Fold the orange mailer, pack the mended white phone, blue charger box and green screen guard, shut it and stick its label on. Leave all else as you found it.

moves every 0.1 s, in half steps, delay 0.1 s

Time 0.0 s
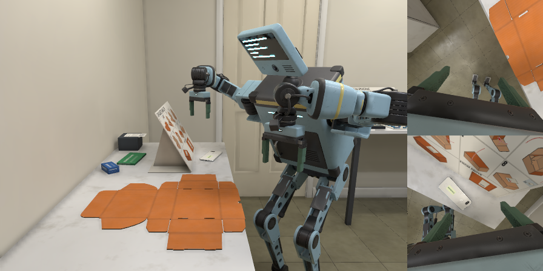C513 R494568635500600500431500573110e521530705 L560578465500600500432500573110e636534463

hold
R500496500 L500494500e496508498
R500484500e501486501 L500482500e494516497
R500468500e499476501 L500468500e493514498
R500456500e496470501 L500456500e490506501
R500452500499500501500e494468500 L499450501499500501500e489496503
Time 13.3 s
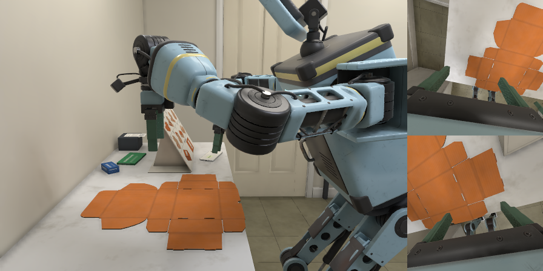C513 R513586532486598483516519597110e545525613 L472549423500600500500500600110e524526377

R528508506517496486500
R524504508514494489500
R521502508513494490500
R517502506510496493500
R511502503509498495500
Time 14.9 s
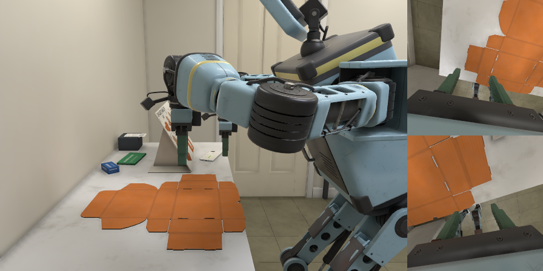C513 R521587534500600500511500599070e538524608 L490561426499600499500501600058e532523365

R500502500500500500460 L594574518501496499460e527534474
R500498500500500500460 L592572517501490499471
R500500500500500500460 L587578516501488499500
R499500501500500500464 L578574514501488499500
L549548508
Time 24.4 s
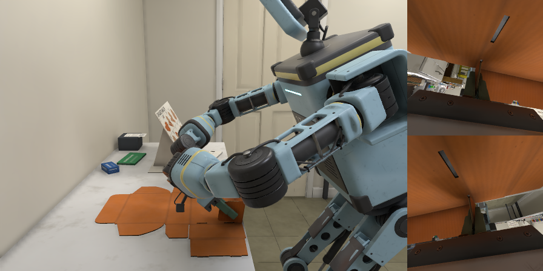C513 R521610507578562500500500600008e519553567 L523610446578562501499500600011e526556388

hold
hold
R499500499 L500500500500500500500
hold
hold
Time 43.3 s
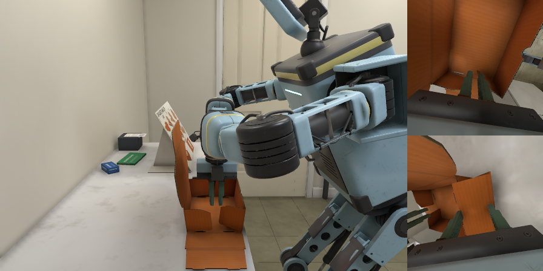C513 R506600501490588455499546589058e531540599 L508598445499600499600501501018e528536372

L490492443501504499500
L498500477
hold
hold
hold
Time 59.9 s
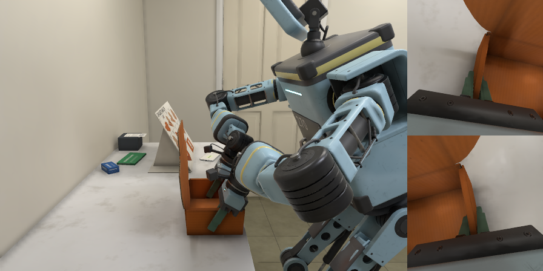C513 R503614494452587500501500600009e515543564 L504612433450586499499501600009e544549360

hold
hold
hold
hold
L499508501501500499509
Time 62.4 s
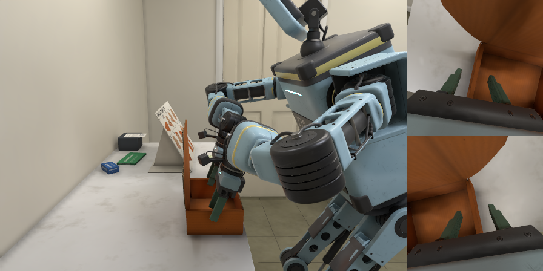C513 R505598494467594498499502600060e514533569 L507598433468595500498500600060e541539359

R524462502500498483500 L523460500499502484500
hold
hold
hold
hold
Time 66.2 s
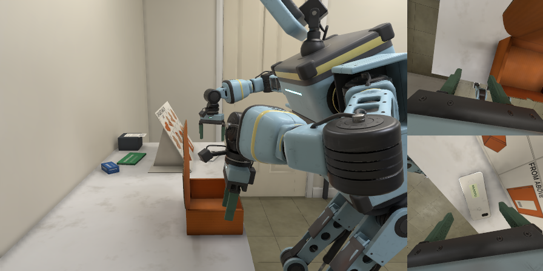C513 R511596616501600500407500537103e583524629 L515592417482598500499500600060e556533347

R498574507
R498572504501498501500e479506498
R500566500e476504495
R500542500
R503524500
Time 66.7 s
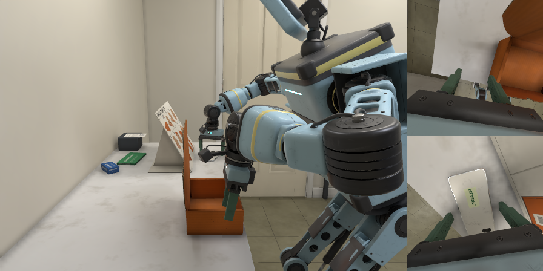C513 R510615617500600501407500536103e578526628 L515591417482598500499500600060e556533347

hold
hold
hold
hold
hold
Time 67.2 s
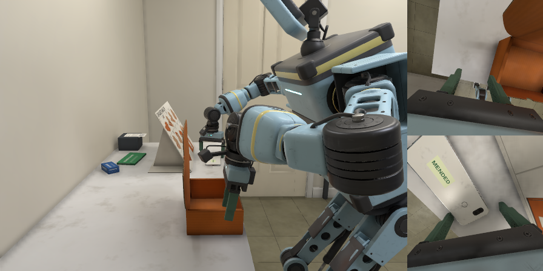C513 R510616617500600501407500536103e577527628 L515592417483598500499500600060e556532347

R500486492500496500497
R500472477500488500500
R503476445500470500500
R506492419499456499500
R506510436499466499500
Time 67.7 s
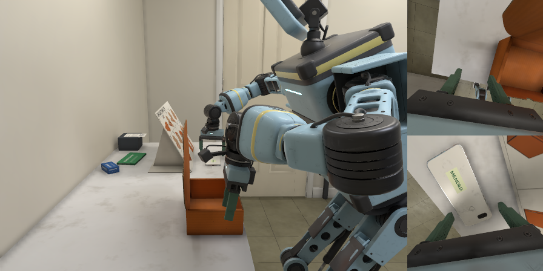C513 R511612609500600501402500521100e577526628 L515592417483598500499500600060e556532347

R502522468
R502522490
R501516499
hold
hold
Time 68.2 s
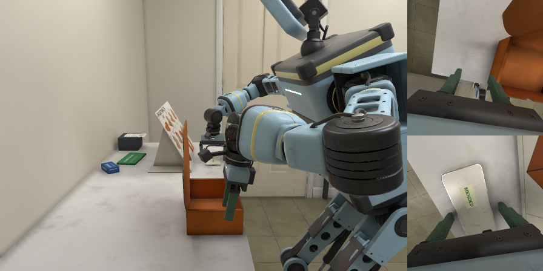C513 R511616602500600500401500511100e574527627 L515592417483598500499500600060e556532347

hold
R500502500500500500460
R500502500500500500460
R500502500500500500460
R500502500500500500460
R499502501500500500490
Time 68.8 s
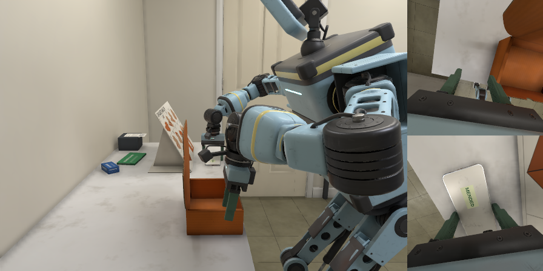C513 R511616602500600500401500511075e574528627 L515592417483598500499500600060e556532347

R500502500500500500490
R500502500500500500490
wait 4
R499468501
R499436493
R498438452501498501500
R503462408500494500500
R502472384500492500500e452496488
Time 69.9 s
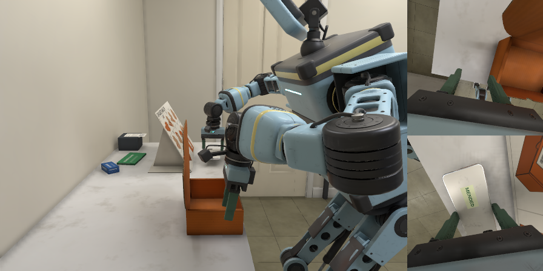C513 R511607598500600501401500510075e576526628 L515591417482598500499500600060e556532347

R502472381499494499500e442496483
R502472384499494499500e434496477
R505474384499494499500e428498472
R505474384500494500500e422494464
R504474383499494501500e417496454
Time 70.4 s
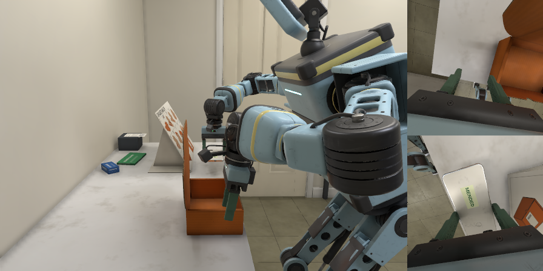C513 R512600568501600501400501504075e560525622 L515592417483598500499500600060e556533347

R504474383e413494444
R504476383499496499500e412494437
R504476383e411498425
R502476381e415496418
R502478384e423494411
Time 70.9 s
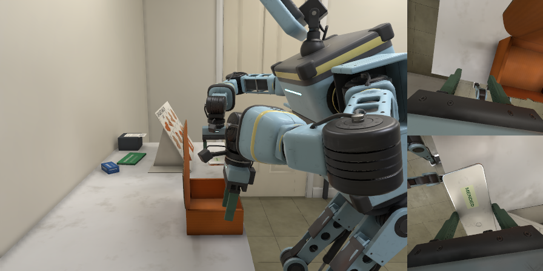C513 R512594537501600501400501500075e536524606 L515592417483598500499500600060e556533347

R502480384e430494407
R501482383497500500500e437496397
R500486381e444498390
R498488383e454500389
R497492384e464502390
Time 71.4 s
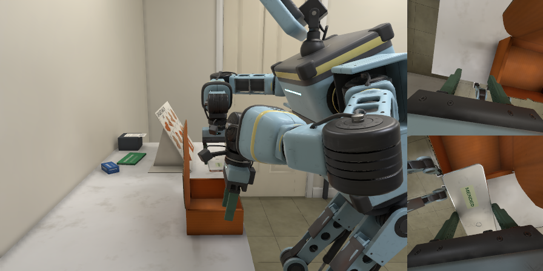C513 R512589505501600501400501500075e517523579 L515592417483598500499500600060e556533347

R495500382e473506388
R493508382e481512385
R487522388e491520392
R484534402e498524402
R489526439
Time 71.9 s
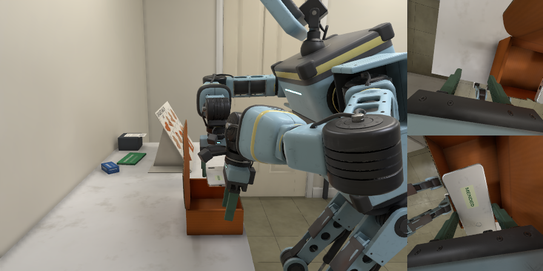C513 R510590474501600501400501500075e511526549 L515592417483598500499500600060e556532347

hold
hold
R498500504
hold
hold
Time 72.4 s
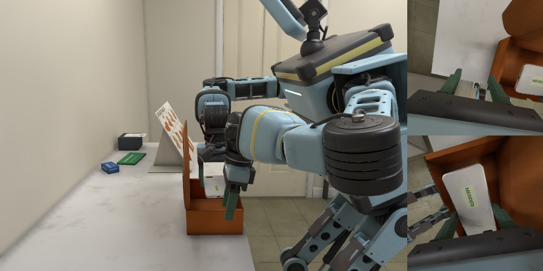C513 R508594467501600501400501500075e511528541 L515591417482598500499500600060e556533347

hold
R499498501
hold
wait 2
R494558500
R492612500
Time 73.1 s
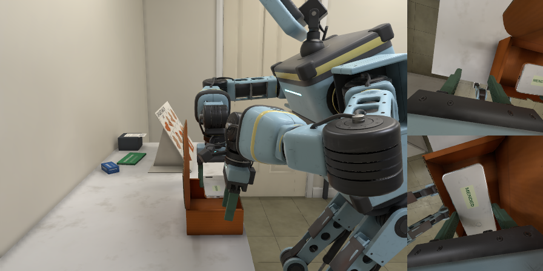C513 R507594467500600501400500500075e511528541 L515592417483598500499500600060e556533347

R494612500
R496574498e509536492
R499536499
R500510500
hold
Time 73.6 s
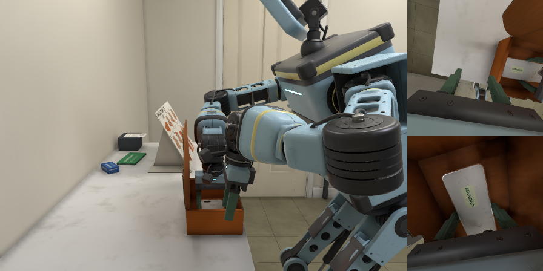C513 R506616466501600501400501500075e513540539 L515592417483598500499500600060e556532347

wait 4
R501496501
hold
R500498500
hold
hold
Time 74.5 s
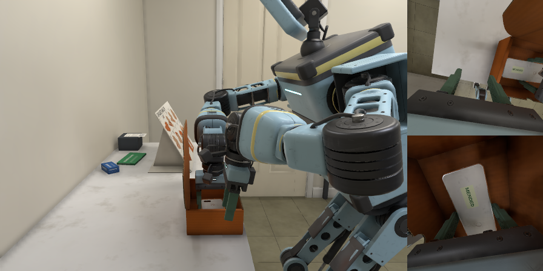C513 R506615467501600501400501500075e513540539 L515592417483598500499500600060e556533347

R501500499500500500512
hold
hold
hold
R501478501 L489480491500502500518
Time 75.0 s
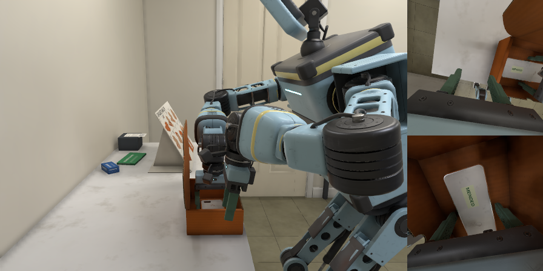C513 R506615467501600501400501500087e513540539 L515592417483598500499500600060e556533347

R501434501 L469442471500510503500
R503402500 L456414457500514506500
R504394499e491438508 L453406454501516507500
R508408520e492442527 L451406452500516506500
R512430558e496454562 L451406452500516506500
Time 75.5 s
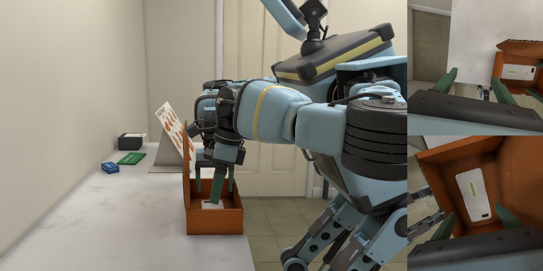C513 R507598467500600500400500500087e511530541 L507576409479598502508500600078e560526344

R514448587 L451406455500516506500
R514450595 L451406455500516506500
R515454594 L464430465501512504500
R515452594 L483466483
R516452595e526470594 L496492496499500501500
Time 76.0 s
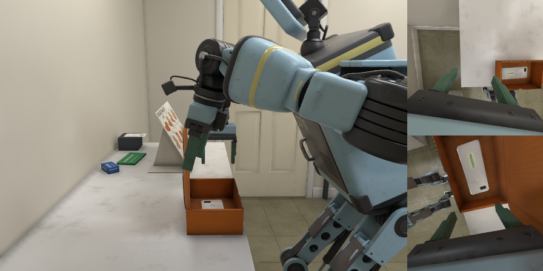C513 R512580489500600500400500500087e512521562 L494552397475597507523499597078e562520344

R515450596e533468593
R511464575e531476576
R506482535
R501496507
hold
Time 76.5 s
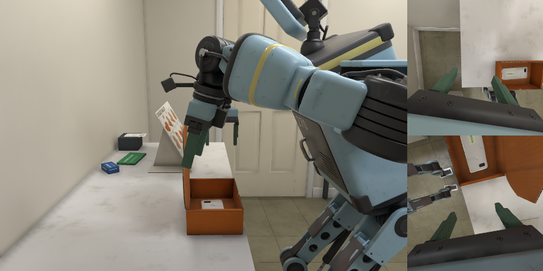C513 R515571507500600500400500500087e519514582 L494551397475597506523500597078e562520344

R500502500
B501499499
B503497496
B506493493
B509489489
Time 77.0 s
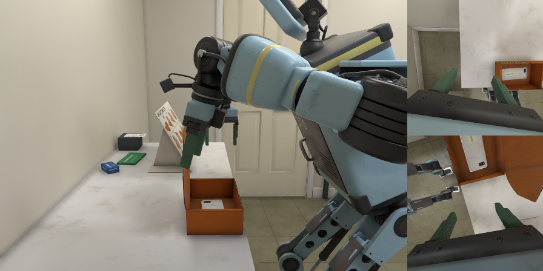C513 R515571508500600501400500500087e519514583 L493551398475597506523500597078e561520344

B512485485
B515481481
R499500501 B518478477
B521475474
B523472471
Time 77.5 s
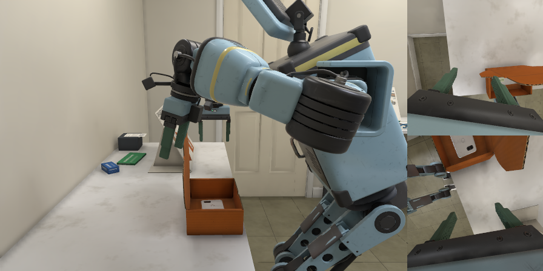C513 R509571524501600501400500507087e518514597 L480551416475597508530500595078e545520356

B525469468
B526467465
B528465464
B529463462
B530462461
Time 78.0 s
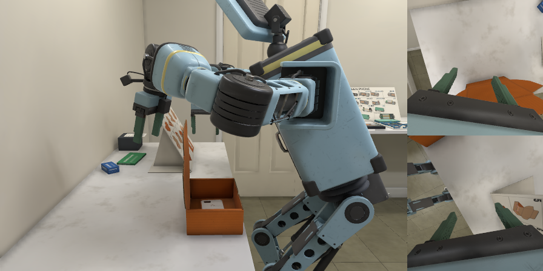C513 R501571554501600500402500520087e520514624 L459551451476597511542500591078e517520382

B531460460
B532460459
B532459458
B532459458
B532460460
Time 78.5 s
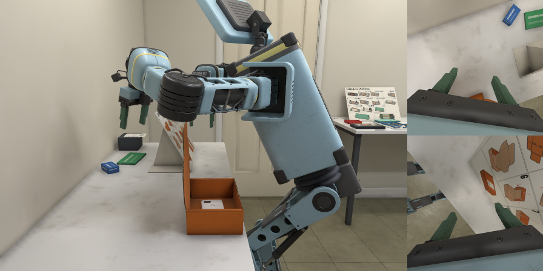C513 R497572592501600500406501535087e526514658 L439551497478597514555500584078e487520419

B531461460
B530463461
B529464463
B527466466
B525469468
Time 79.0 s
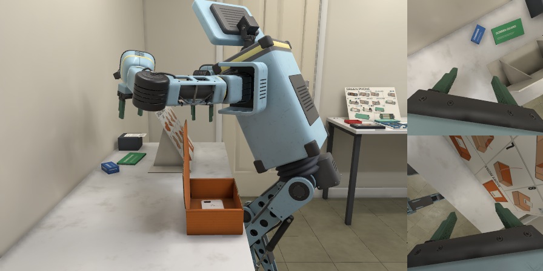C513 R498572625501600500412501547087e537514690 L428551538480597517566500576078e463520459

B523471470
B521474473
B518478476
B516481480
B513484484
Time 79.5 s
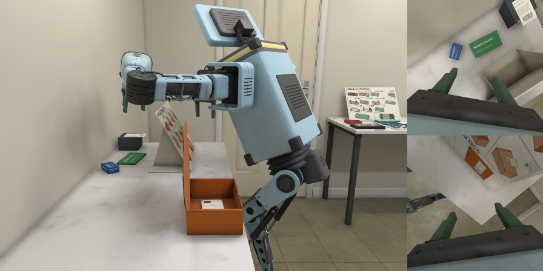C513 R502572652501600500417501556087e548514712 L423551573482597519573500568078e449520491

B510487487
B507492491
B504496495
hold
hold
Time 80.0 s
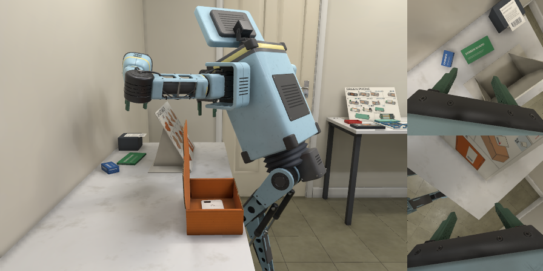C513 R504572662501600500420501559087e553514720 L422551587483597520576500565078e445520503

hold
hold
hold
hold
hold
L478536477
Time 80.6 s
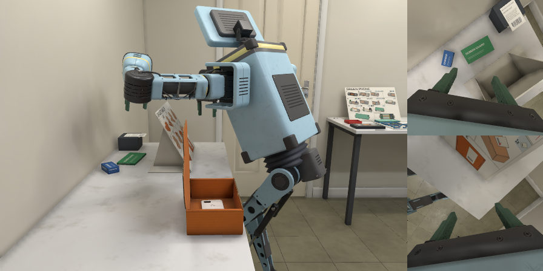C513 R504571662501600500420501559087e553514720 L422551586483597520576500565078e445520503

L454570455
L443586444
L445584445500502500500
L446586447
L446584447
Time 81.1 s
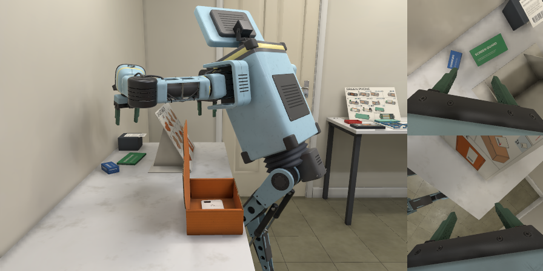C513 R504571662501600500420501559087e553514720 L412568576484597520577500564078e450524495

L446584447
L450578451
L470548468
L489516488
hold
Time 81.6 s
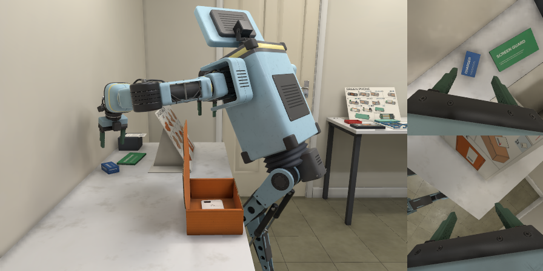C513 R504571662501600500420501559087e553514720 L399588564484597520577500564078e453527492

hold
L494530503500502500500
L487562501500504500500
L486578500500504500500
L486576500e488514517
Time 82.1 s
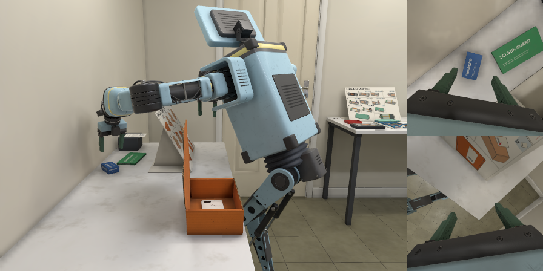C513 R505571662501600500420501559087e553514720 L398594564484597520578500563078e452529493

L490582504500502500500
L493584507
L497562506
L499528501
L500508500
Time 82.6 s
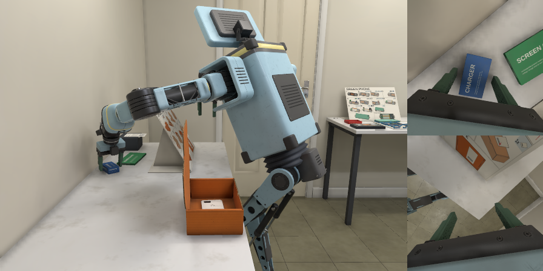C513 R504571662501600500420501559087e553514720 L395613565485597520579499562078e449535498

hold
hold
hold
L500500500500500500460
L500500500500500500460
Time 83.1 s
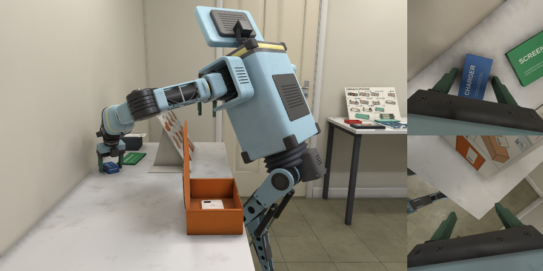C513 R504571662501600500420501559087e553514720 L395615565484597520579500562076e449535499

L500500500500500500460
L500500500500500500460
L500500500500500500490
L500500500500500500490
L500500500500500500490
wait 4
L500466500
L501432504499504501500
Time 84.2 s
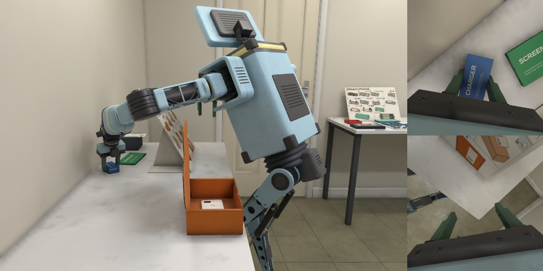C513 R504571662501600500420501559087e553514720 L395615565484597521579500562048e449535499

L509422527497528500500
L522430551494554497500
L524434566493568496500
L524436566494570497500e472490543
L527434566497568497500e474482542
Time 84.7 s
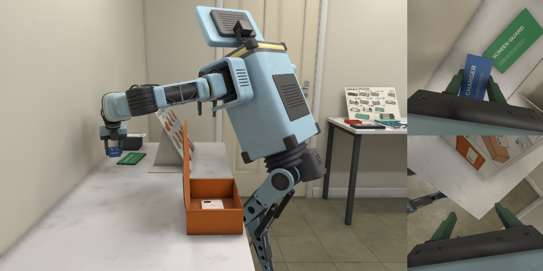C513 R504571662501600500420501559087e553514720 L399597574492597521595500533048e447532501

L528434564499568499500
L527434566501570499500
L526434564503570497500
L526434564506568497500
L524440560507562496500
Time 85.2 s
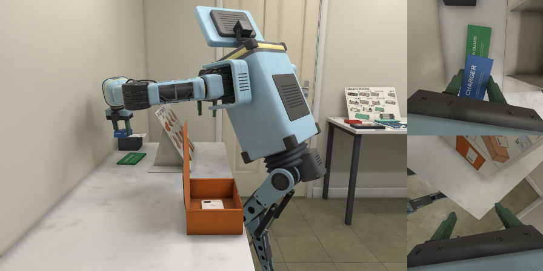C513 R504571662501600500420501559087e553514720 L406580591508598521595499469048e440528514

L515462538506540497500
hold
hold
L501500499
hold
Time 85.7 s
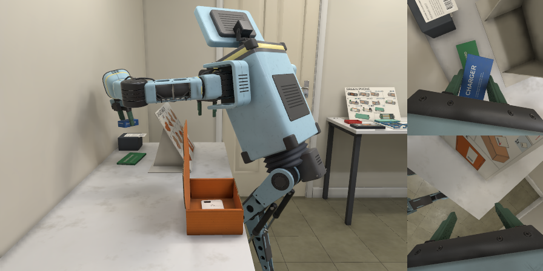C513 R504571662501600500420501559087e553514720 L409571599516597521581499442048e437527521

B498502502
B495505505
B492509509
B488513514
B485517518
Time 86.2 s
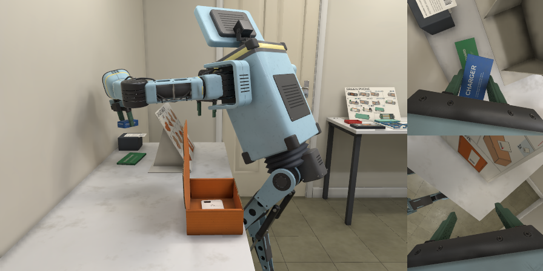C513 R504572659501600500419501558087e551514717 L409571595515597521582499443048e438527517

B481520521
B478523524
B476525527
B474528529
B471531532
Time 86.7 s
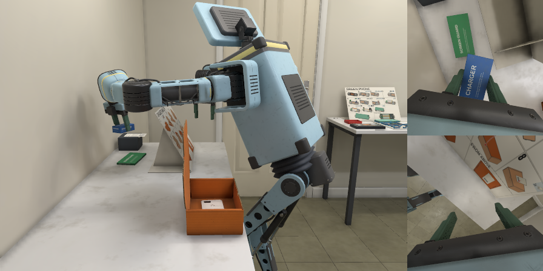C513 R500571638501600500414501551087e543514701 L411571567514597522587499450048e447527492

B469532534
B466534537
B465536539
B464537540
B464537540
